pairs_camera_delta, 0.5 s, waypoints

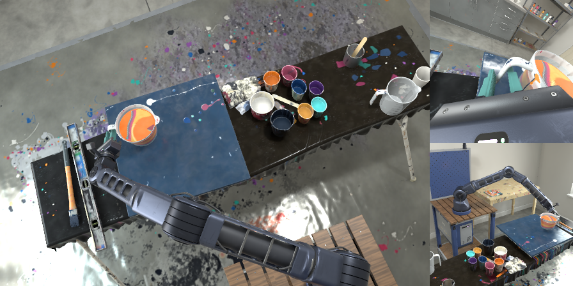R -418 -43 1616, -4 -75 66, 70 -49 -52, 26. Camera 1655, -10 -35 -93

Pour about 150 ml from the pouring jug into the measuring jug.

position x=+1 y=-2 z=-5 rotation rx=+0.9 ry=+3.1 rz=-1.2 grip=-26
